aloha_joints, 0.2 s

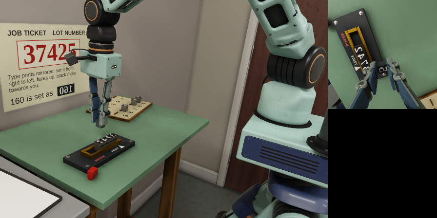R joints -67 46 -57 101 45 58 88, 480 221 87, 1 0 -100, 100 -8 1, 20. Torso joints 366. Base. Camera 8 758 377, 42 -84 -33, -87 -48 10
[-1.161, 0.802, -0.992, 1.761, 0.777, 1.015, 1.527, 0.15, 0.366, 0.000, 0.000, 0.000]

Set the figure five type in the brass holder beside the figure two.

[-1.262, 0.804, -0.977, 1.767, 0.784, 1.007, 1.588, 0.08, 0.367, 0.000, 0.000, 0.000]
